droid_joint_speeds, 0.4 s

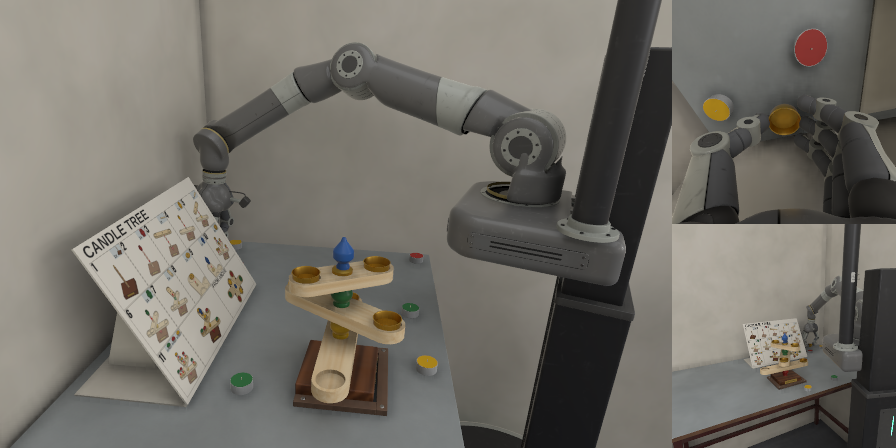R joints 6 68 21 58 -39 63 -98, 796 62 47, 7 4 -100, -9 100 3, 39, tips 0 -31 175, 30 25 177, 0 31 179, -30 27 178. Torso joints 784. Base. Camera -6 968 544, 41 -85 -34, -90 -44 3

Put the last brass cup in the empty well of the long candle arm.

[0.12, -0.59, 0.02, 0.84, 0.13, -0.28, 0.43, 0.84, 0.000, 0.000, 0.000, 0.000, 0.000, 0.000, 0.000, 0.002, 0.000, 0.000, 0.002, 0.001, 0.000, 0.000, 0.000, 0.000]
